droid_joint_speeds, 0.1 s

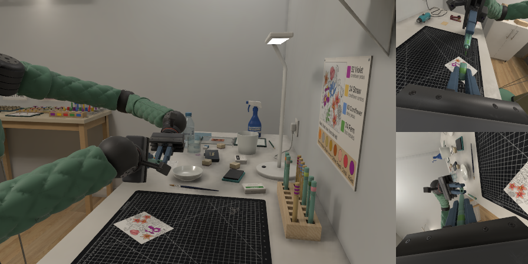R joints 56 42 -62 110 113 -44 41, 713 22 191, -2 94 -34, 1 -34 -94, 12. L joints 61 58 -72 110 128 -44 116, 712 135 151, 2 -91 -42, -100 -2 0, 15. Torso joints 610. Base. Camera 997 -750 457, -18 96 -22, 98 19 0

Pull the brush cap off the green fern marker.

[0.21, 0.00, -0.20, -0.02, -0.24, -0.11, 0.29, 1.00, 0.05, 0.03, -0.15, 0.13, -0.27, 0.24, 0.30, 1.00, 0.001, 0.000, 0.000, 0.00]
